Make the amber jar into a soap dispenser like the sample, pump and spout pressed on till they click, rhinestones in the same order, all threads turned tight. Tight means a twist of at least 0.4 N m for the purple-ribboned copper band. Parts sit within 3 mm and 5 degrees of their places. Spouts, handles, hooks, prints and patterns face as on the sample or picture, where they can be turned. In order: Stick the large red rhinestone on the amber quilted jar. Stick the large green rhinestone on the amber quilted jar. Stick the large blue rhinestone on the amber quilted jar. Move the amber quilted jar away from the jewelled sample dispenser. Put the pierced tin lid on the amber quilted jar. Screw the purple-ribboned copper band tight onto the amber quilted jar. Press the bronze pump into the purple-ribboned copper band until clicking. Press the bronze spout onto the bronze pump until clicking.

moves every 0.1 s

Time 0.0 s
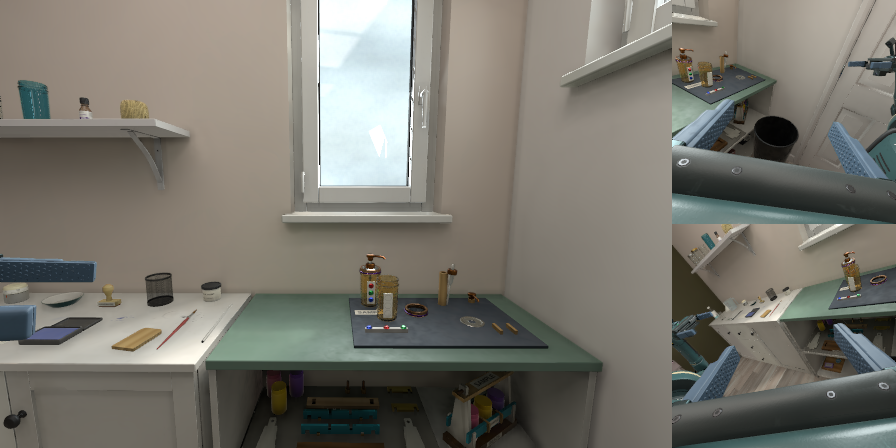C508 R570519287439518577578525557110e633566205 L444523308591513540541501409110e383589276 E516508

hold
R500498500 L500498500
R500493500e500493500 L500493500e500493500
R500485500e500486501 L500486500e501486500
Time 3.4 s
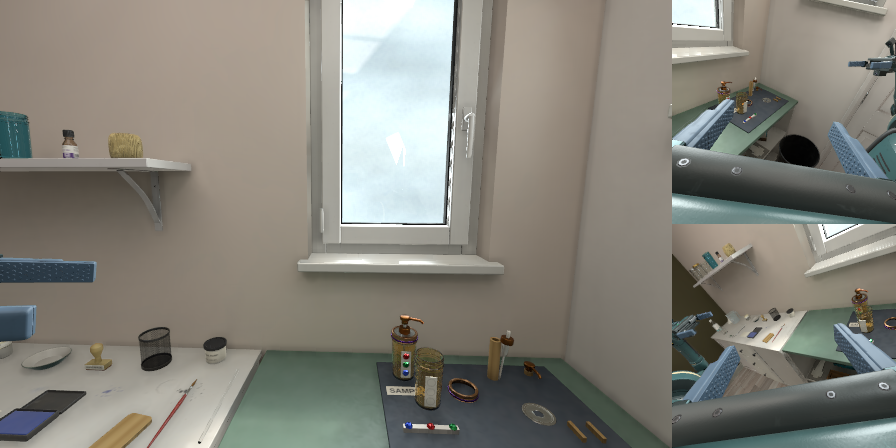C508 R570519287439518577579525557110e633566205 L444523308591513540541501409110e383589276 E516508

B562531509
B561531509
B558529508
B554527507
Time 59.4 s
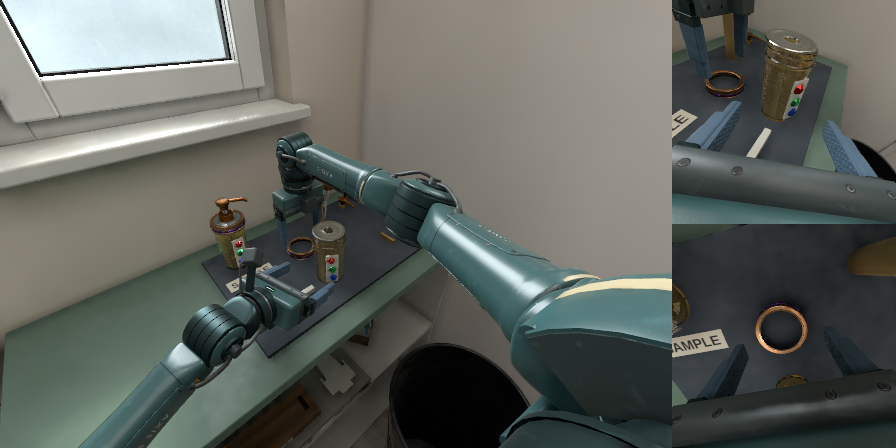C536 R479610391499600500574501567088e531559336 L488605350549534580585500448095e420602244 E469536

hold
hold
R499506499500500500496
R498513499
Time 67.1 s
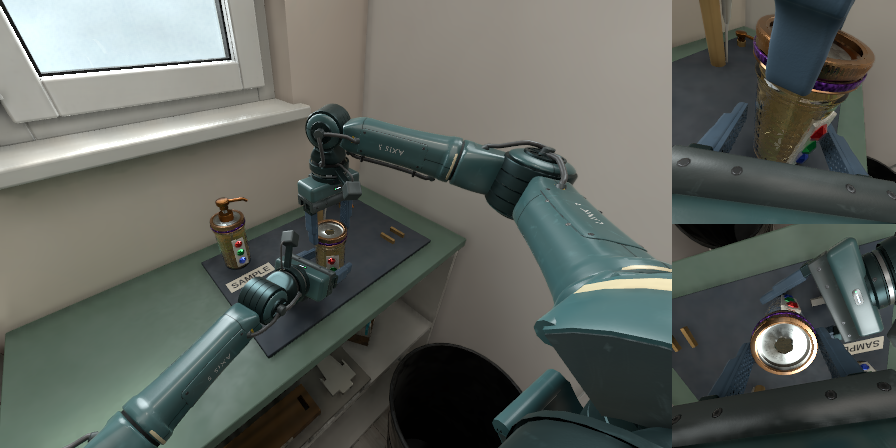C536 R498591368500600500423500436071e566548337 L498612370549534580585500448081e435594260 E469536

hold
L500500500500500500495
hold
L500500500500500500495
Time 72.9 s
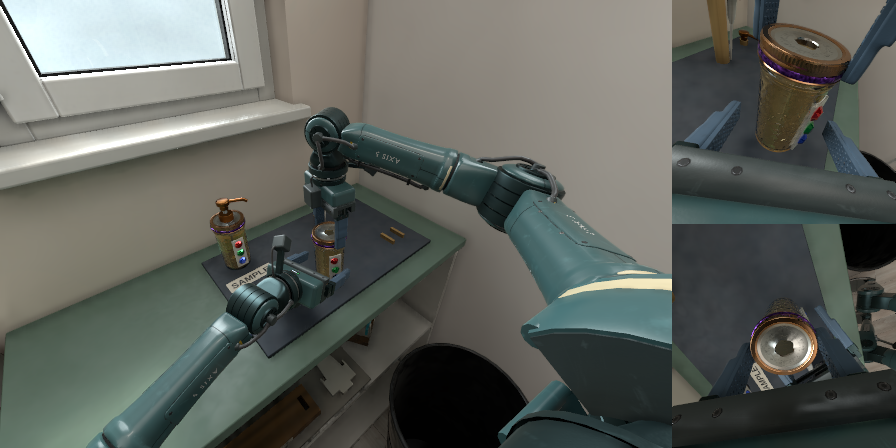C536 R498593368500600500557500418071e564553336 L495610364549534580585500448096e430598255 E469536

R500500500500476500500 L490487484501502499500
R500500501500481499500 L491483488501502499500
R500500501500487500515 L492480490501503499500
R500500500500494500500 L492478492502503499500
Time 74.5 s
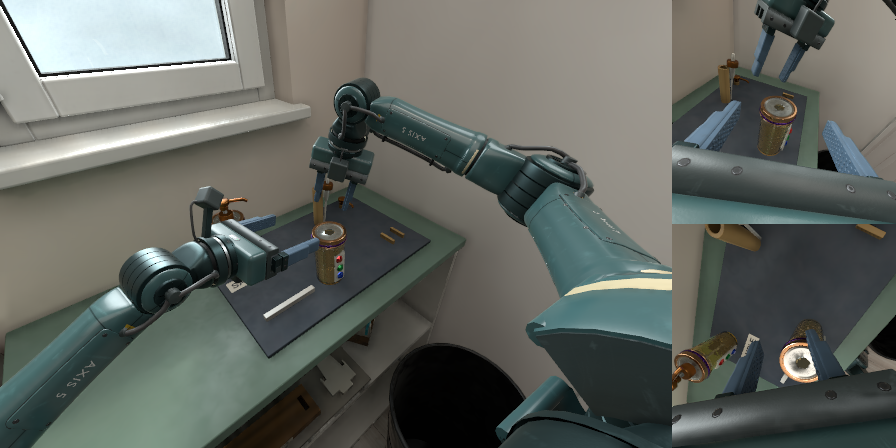C536 R498581383477596514596525486046e571550335 L482576350562524574577500436096e407588251 E469536

R502494532518471510500
R502494532520471509500
R502495532522472508500
R502495532523474506500
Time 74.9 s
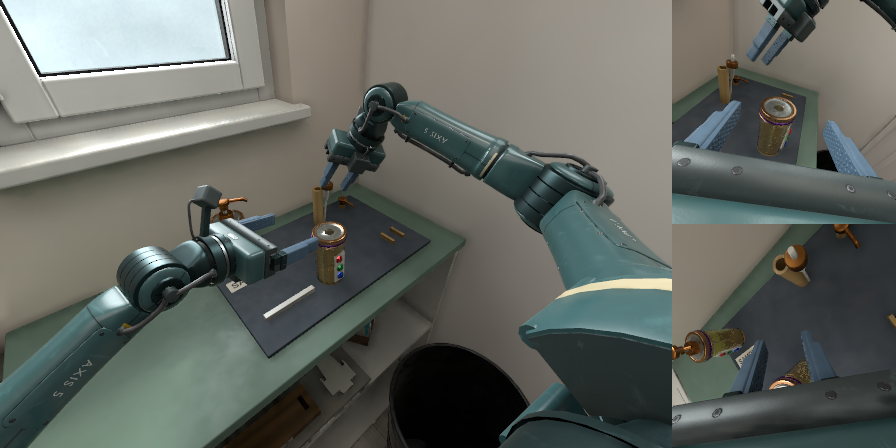C536 R499578397455586526587535535040e577552332 L482576350563524574577500436096e406587251 E469536

R503496532524475506500
R503497532525476505500
R503498531527477504500
R501499528525480503500
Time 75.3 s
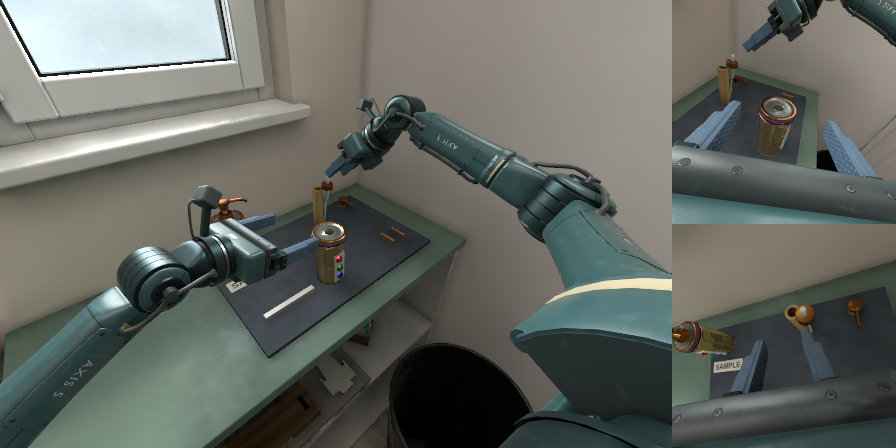C536 R500577410438570535565520574040e578556331 L482576350563524574577500436096e406588251 E469536

R502501524522484503500
R501503517517489502500
R501503511512493501500
R500501505506496500500
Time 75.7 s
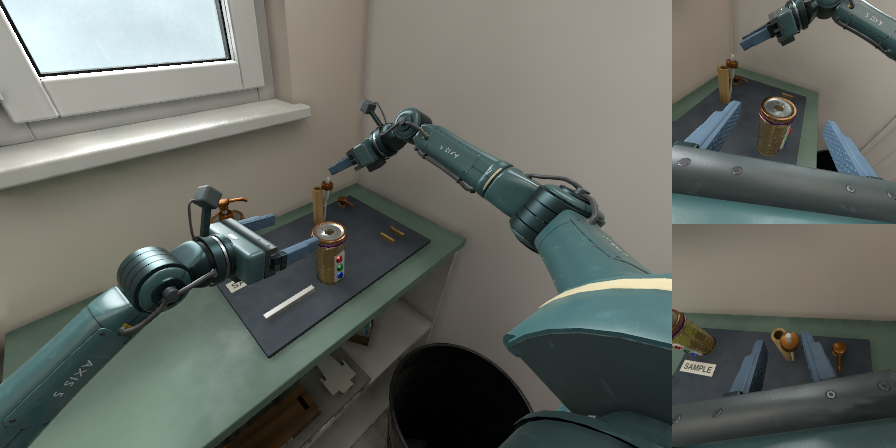C536 R501577418429559540550502586040e576559331 L482576350563524574577500436096e406588251 E469536

hold
hold
R495503502499500502488
R491507505498499504500
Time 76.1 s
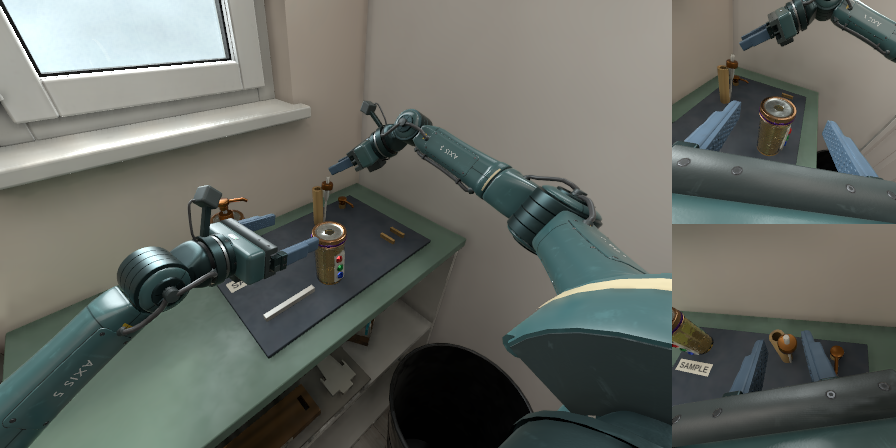C536 R500578419428557540548501587040e575560332 L482576350563524574577500436096e406588251 E469536

R488511507498499504500
R488512507498499504500
R490513506498499504500
R493513504499499503500
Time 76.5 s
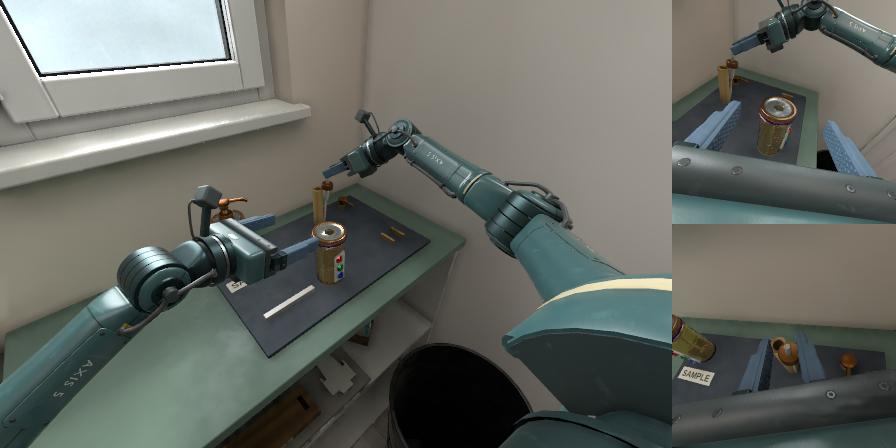C536 R496582421424554536547506588028e568563333 L482576350563524574577500436096e406588251 E469536

R495512502
R498509501
R499506500
R500504500
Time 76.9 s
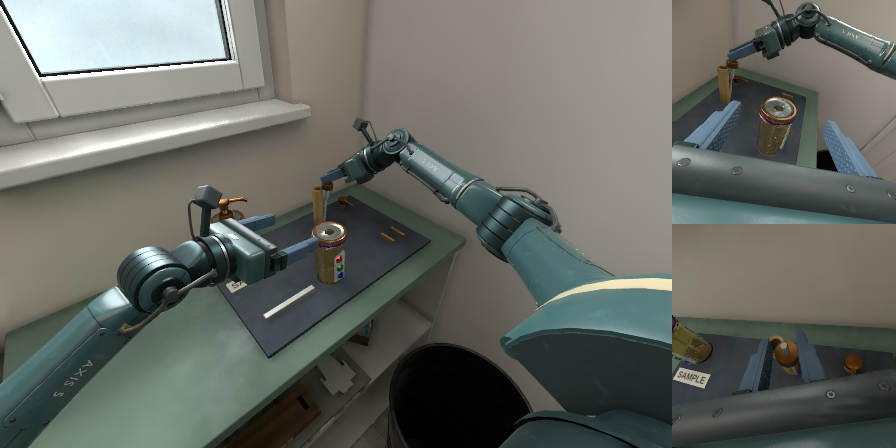C536 R494587422423552536546507589028e566565333 L482576350563524574577500436096e406588251 E469536

hold
R500501500
R500500500499500500472
hold
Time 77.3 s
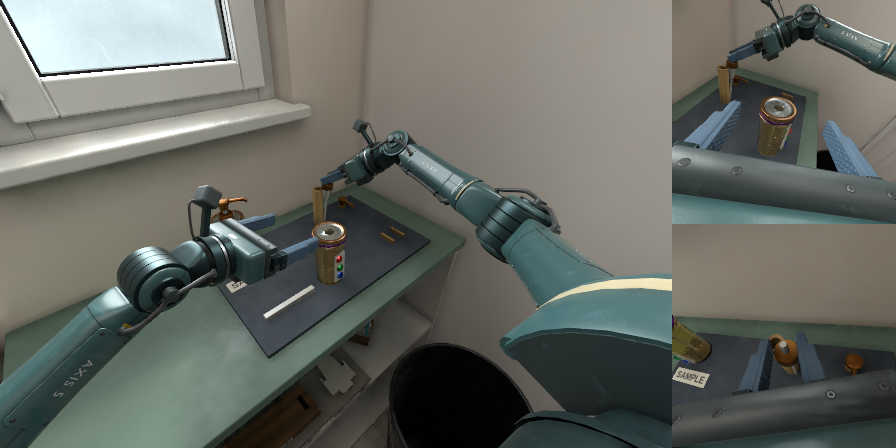C536 R494588422423553535546508589024e566565333 L482576350563524574577500436096e406588251 E469536

R500500500500500500500
hold
hold
hold
R500499500
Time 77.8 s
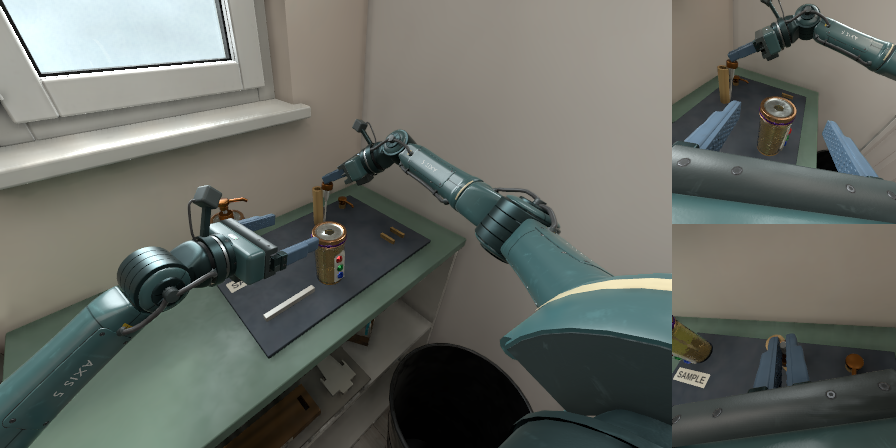C536 R494588422423552535546508589007e566565333 L482576350563524574577500436096e406588251 E469536

R501493500
R501484501
R502474501501500498500
R502466501502500497500
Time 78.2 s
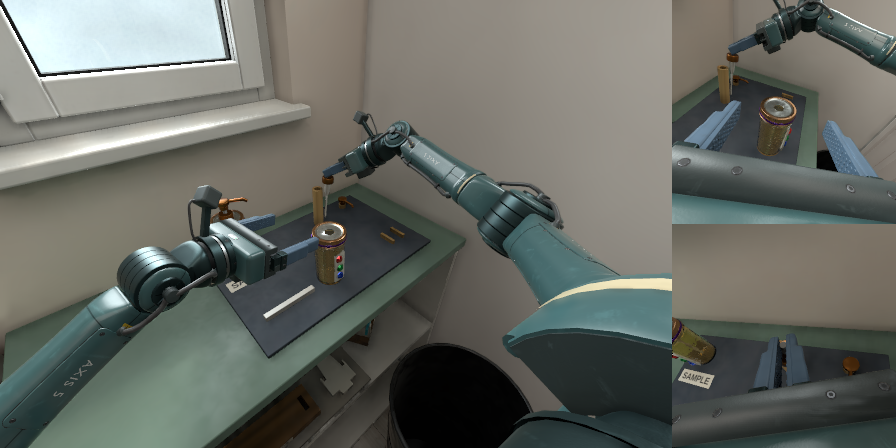C536 R494581422423553536546507589007e567562334 L482576350563524574577500436096e406588251 E469536

R502459501502500497500
R503455500502500496500
R503456493502499496500
R502459485501498497500
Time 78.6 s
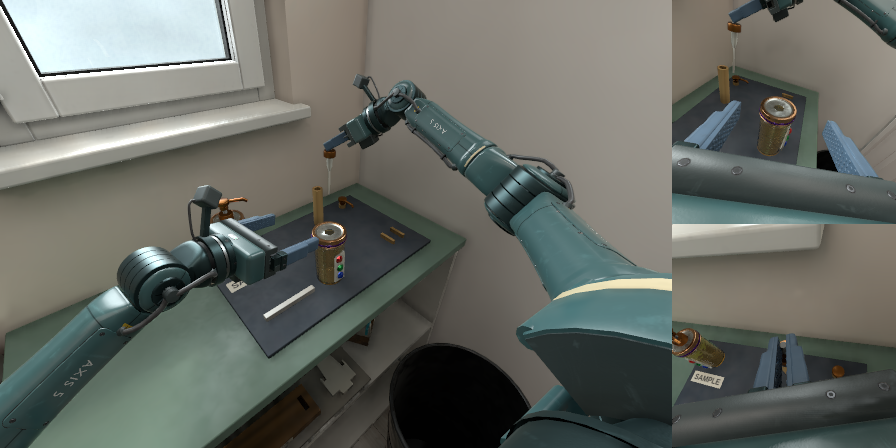C536 R496563421426556537546501589007e568553335 L482576350563524574577500436096e407588251 E469536

R500466475501497499500
R500472465500496499500
R500481457500495500500
R500486452500495501500
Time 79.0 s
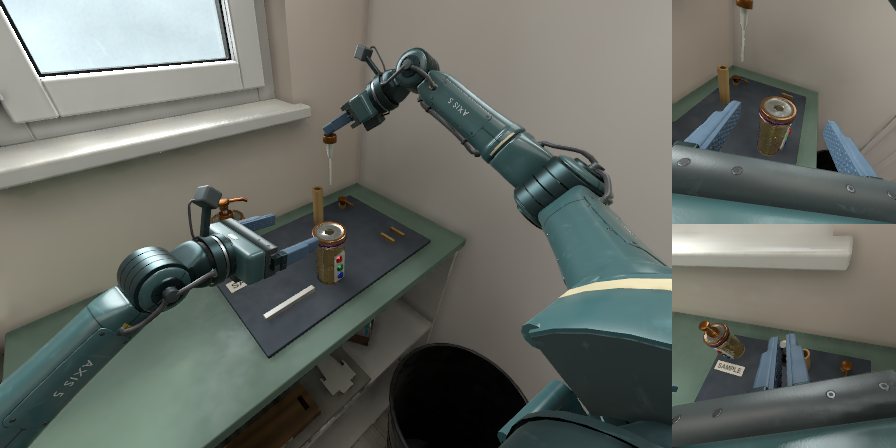C536 R496551410426558535542499591007e577550332 L482576350563524574576500436096e406588251 E469536

R499491450499495501500e531498485
R499494450499495500500e528496485
R499499449499495500500e528497483
R500502450499495500500
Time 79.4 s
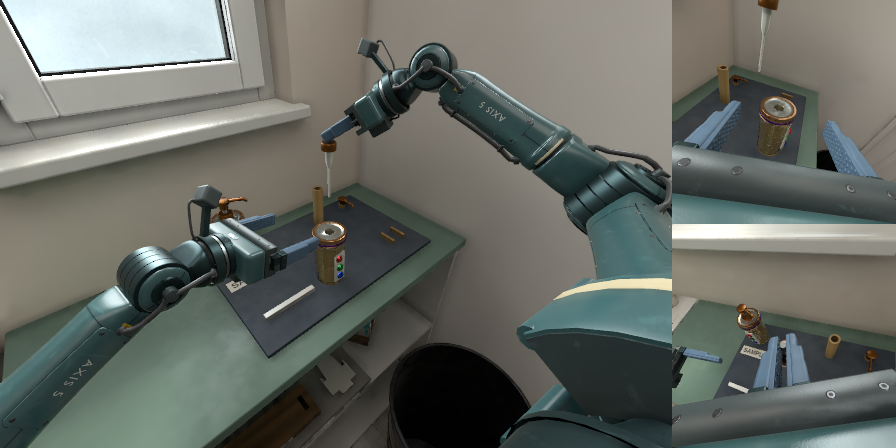C536 R496548386424558530536499593007e590549326 L482576350563524574576500436096e406587251 E469536

R500505456499495501500
R499507464499496501500
R499508475500497500500
R500506484500498500500
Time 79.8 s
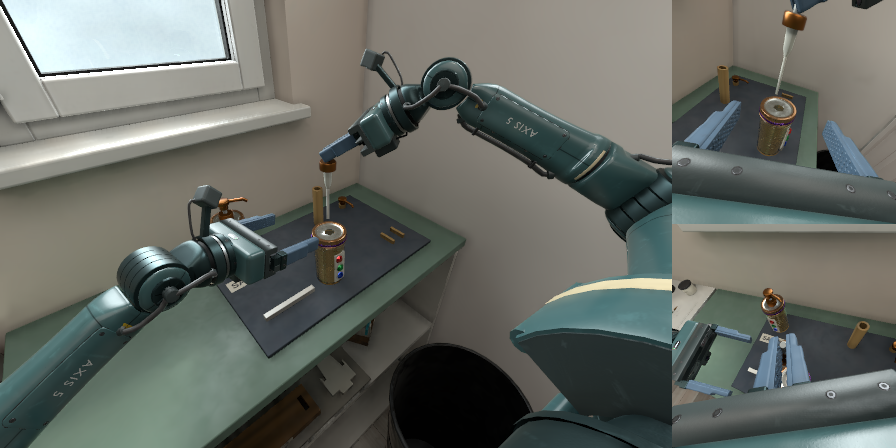C536 R496551370422557526531500595007e598548320 L482576350563524574576500436096e406587251 E469536

R500504493
hold
hold
R500500500
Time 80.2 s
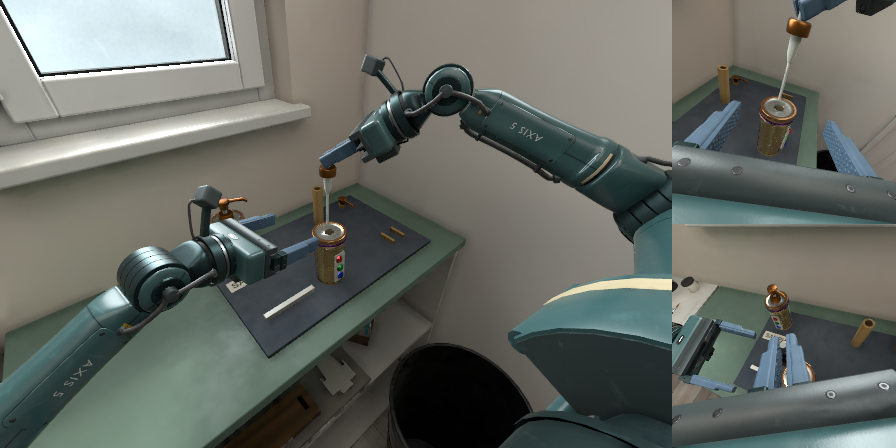C536 R496552369422557525530500595007e599548319 L482576350563524574577500436096e406587251 E469536

hold
R501503500
R501508500
R501514499
R501520499
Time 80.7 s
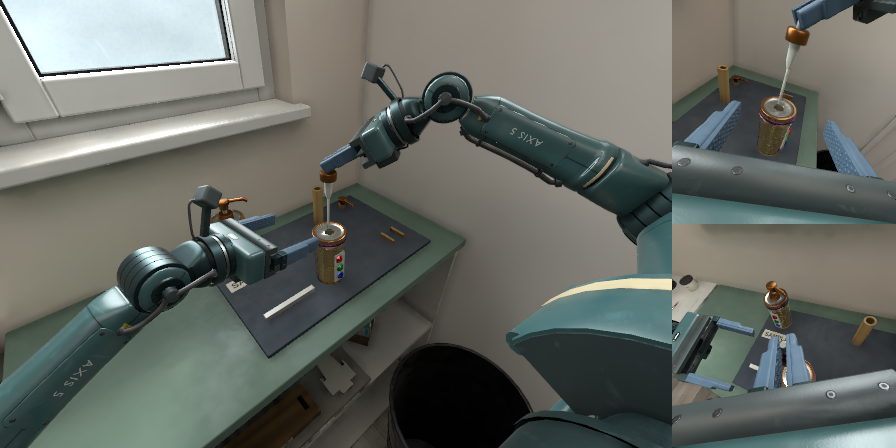C536 R496555368422557525530500595007e600548318 L482576350563524574577500436096e406587251 E469536

R501526499
R501530499
R500532500
R500532500
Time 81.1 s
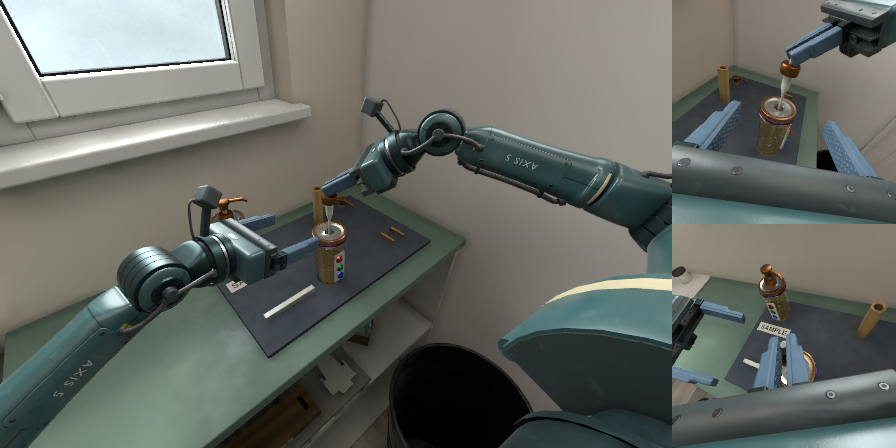C536 R496566368422557525530500595007e602550315 L482576350563524574576500436096e406587251 E469536

R500529500
R501526499
R501521500
R500515500
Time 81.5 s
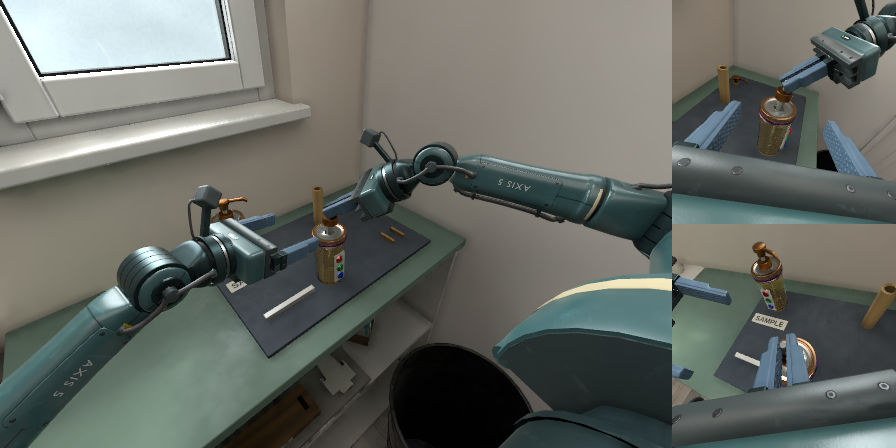C536 R496579368422557525530500595007e603551314 L482576350563524574577500436096e406588251 E469536

R500510500
R500507500500500499500
hold
hold
